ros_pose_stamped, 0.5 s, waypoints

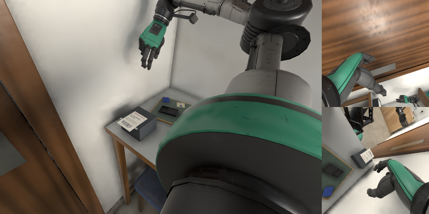R 386 -550 1184, 30 -25 -92, -9 95 -28, 64, tips 15 8 124, 24 86 126, 6 88 125, -10 40 65, -21 39 59. L 346 220 1103, 21 -91 36, -98 -19 8, 96, tips 15 12 123, 21 -106 124, 4 -106 125, -13 -107 122, -28 -104 102. Base. Head -60 33. Camera 84 -78 1351, 37 -73 -58, -86 -50 8
right_pose: {position: {x: 0.3855, y: -0.5500, z: 1.1835}, orientation: {x: -0.066, y: 0.978, z: -0.135, w: 0.146}}
right_gripper: {position: 0.0635}
right_thumb: {thumb_x: 0.0153, thumb_y: 0.0085, thumb_z: 0.1243}
right_index: {index_x: 0.0238, index_y: 0.0858, index_z: 0.1256}
right_middle: {middle_x: 0.0062, middle_y: 0.0882, middle_z: 0.1253}
right_ring: {ring_x: -0.0100, ring_y: 0.0401, ring_z: 0.0655}
right_little: {little_x: -0.0211, little_y: 0.0394, little_z: 0.0589}
left_pose: {position: {x: 0.3463, y: 0.2198, z: 1.1033}, orientation: {x: 0.457, y: -0.333, z: 0.623, w: 0.540}}
left_gripper: {position: 0.0960}
left_thumb: {thumb_x: 0.0151, thumb_y: 0.0120, thumb_z: 0.1231}
left_index: {index_x: 0.0211, index_y: -0.1057, index_z: 0.1242}
left_middle: {middle_x: 0.0040, middle_y: -0.1062, middle_z: 0.1253}
left_ring: {ring_x: -0.0126, ring_y: -0.1069, ring_z: 0.1215}
left_little: {little_x: -0.0281, little_y: -0.1044, little_z: 0.1022}
base: {forward: 0.0000, left: 0.0000, turn_left: 0.000}
head: {pan: -1.048, tilt: 0.575}

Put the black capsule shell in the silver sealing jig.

right_pose: {position: {x: 0.3308, y: -0.6146, z: 1.0252}, orientation: {x: -0.090, y: 0.996, z: 0.005, w: 0.021}}
right_gripper: {position: 0.0652}
right_thumb: {thumb_x: 0.0148, thumb_y: 0.0063, thumb_z: 0.1243}
right_index: {index_x: 0.0237, index_y: 0.0875, index_z: 0.1251}
right_middle: {middle_x: 0.0059, middle_y: 0.0872, middle_z: 0.1253}
right_ring: {ring_x: -0.0102, ring_y: 0.0401, ring_z: 0.0660}
right_little: {little_x: -0.0210, little_y: 0.0384, little_z: 0.0594}
left_pose: {position: {x: 0.3458, y: 0.2203, z: 1.1036}, orientation: {x: 0.456, y: -0.334, z: 0.624, w: 0.540}}
head: {pan: -1.045, tilt: 0.575}
